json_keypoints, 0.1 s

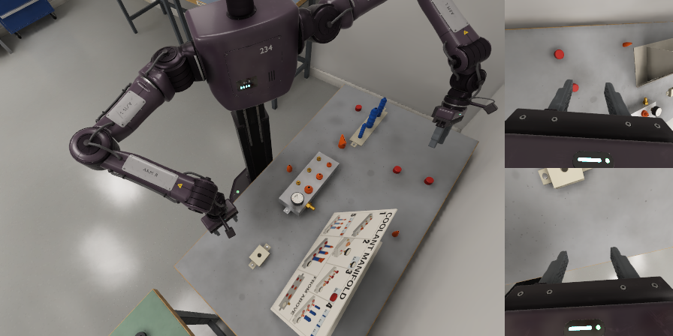R 405 -247 973, 0 0 -100, 34 -94 0, 68. L 416 528 1069, 38 -30 -87, 23 -88 41, 50. Base. Camera 749 -150 1848, -52 6 -85, 31 94 -12
{"right": {"points": [404.2, -247.2, 1092.5, 389.5, -206.1, 972.5, 419.6, -288.3, 972.6]}, "left": {"points": [369.7, 564.1, 1173.9, 424.1, 496.6, 1083.8, 407.7, 558.7, 1054.9]}, "base": [0.0, 0.0, 0.000]}

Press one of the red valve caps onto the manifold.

{"right": {"points": [404.6, -246.7, 1092.6, 389.9, -205.7, 972.5, 420.0, -288.0, 972.6]}, "left": {"points": [388.0, 566.9, 1118.4, 456.7, 507.6, 1032.3, 431.7, 565.6, 1001.2]}, "base": [0.1, -0.1, 0.000]}
